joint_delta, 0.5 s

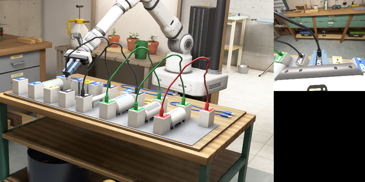R joints 8 43 90 -64 -27 -132, 835 -19 1021, 83 29 -47, 33 -94 0, 13. Torso joints 512. Base. Camera 1876 1263 1424, -73 -63 -28, -66 75 6

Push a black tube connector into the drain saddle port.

R505557457481444487487 B500500500
